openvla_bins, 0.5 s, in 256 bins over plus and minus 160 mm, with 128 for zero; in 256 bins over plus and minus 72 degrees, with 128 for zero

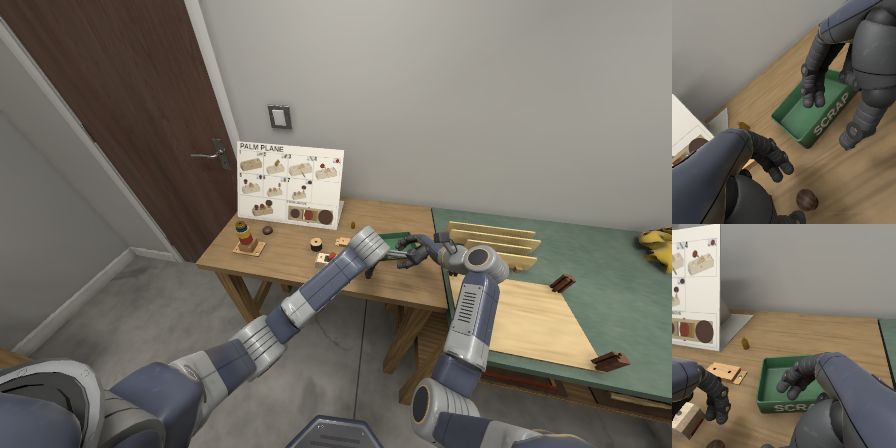R 199 98 687, -66 46 60, 18 -68 71, 55, tips 15 12 124, 24 81 125, 7 81 125, -10 41 66, -21 39 60. L 105 124 683, 1 73 68, -19 67 -71, 38, tips 15 -21 124, 24 -73 126, 6 -73 126, -10 -40 66, -21 -39 60. Base. Head 6 43. Camera 625, 0 -73 -68

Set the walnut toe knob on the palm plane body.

128 128 128 128 128 128 145 128 128 128 128 128 128 128 128 128 128 128 128 128 128 128 128 137 136 128 128 128 86 128 126 128 128 131 128 128 129 128 128 128 128 128 127 127 128 128 128 128 128
